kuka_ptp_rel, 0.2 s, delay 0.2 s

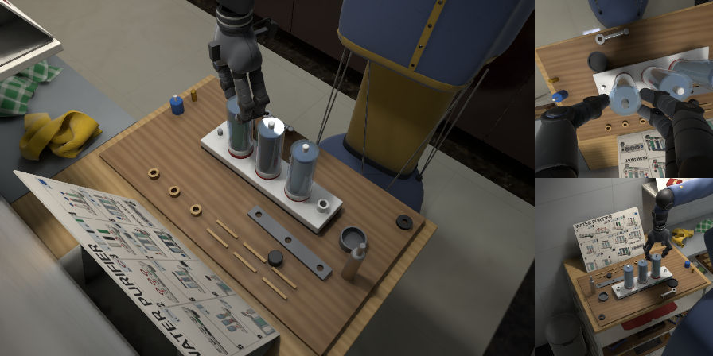R joints 123 38 -110 124 -76 22 105, 621 -154 190, 0 1 -100, 36 93 1, 45, tips 0 -34 176, 15 34 178, -15 33 178. Torso joints 575. Camera 1069 230 760, -48 -32 -82, -60 80 4

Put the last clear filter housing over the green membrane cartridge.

PTP_REL {A1 -0.27, A2 0.21, A3 0.31, A4 -0.01, A5 -0.09, A6 0.02, A7 19.96}
GRIP(30.6)
SET_thumb({thumb_x 0.0, thumb_y -13.9, thumb_z 4.6})
SET_index({index_x 0.0, index_y 11.4, index_z 3.4})
SET_middle({middle_x 0.0, middle_y 12.0, middle_z 3.7})
